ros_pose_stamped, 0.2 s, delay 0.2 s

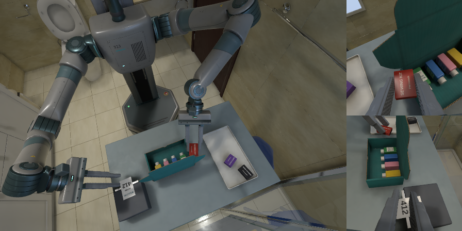R 751 -213 171, 18 65 -74, 96 -27 0, 20. L 726 113 99, 63 -26 -73, -38 -92 0, 39. Base. Camera 903 -8 797, -46 12 -88, 35 93 -6
right_pose: {position: {x: 0.7510, y: -0.2128, z: 0.1713}, orientation: {x: -0.743, y: -0.565, z: -0.285, w: 0.218}}
right_gripper: {position: 0.0201}
left_pose: {position: {x: 0.7264, y: 0.1128, z: 0.0993}, orientation: {x: 0.913, y: -0.181, z: 0.359, w: 0.070}}
left_gripper: {position: 0.0387}
base: {forward: 0.0000, left: 0.0000, turn_left: 0.000}

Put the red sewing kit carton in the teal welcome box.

right_pose: {position: {x: 0.7512, y: -0.2148, z: 0.1709}, orientation: {x: -0.743, y: -0.564, z: -0.285, w: 0.218}}
left_pose: {position: {x: 0.7292, y: 0.0045, z: 0.0899}, orientation: {x: 0.927, y: -0.005, z: 0.375, w: 0.002}}
left_gripper: {position: 0.0364}
